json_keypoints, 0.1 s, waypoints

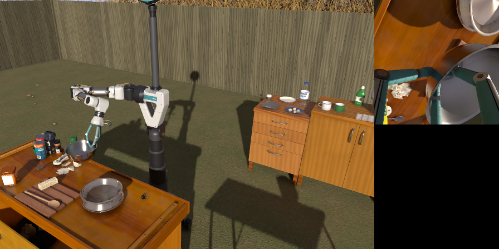R 478 -199 1132, 49 0 -87, 87 -4 49, 0, tips 0 -11 197, 4 2 199, -2 0 199. Base. Camera 1668 1125 2081, -80 -41 -42, -46 89 1
{"arm": {"points": [419.2, -198.9, 1236.9, 468.8, -198.9, 1127.1, 486.3, -199.6, 1136.9], "thumb": [0.0, -10.8, 197.4], "index": [3.9, 1.5, 198.6], "middle": [-2.0, -0.2, 198.5]}, "base": [0.0, 0.0, 0.000]}

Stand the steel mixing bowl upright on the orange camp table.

{"arm": {"points": [403.1, -210.4, 1143.6, 434.5, -210.2, 1022.8, 493.1, -210.2, 1057.2], "thumb": [0.0, 10.3, 189.3], "index": [-33.6, -16.6, 176.1], "middle": [41.9, -12.3, 172.5]}, "base": [0.0, 0.0, -0.001]}
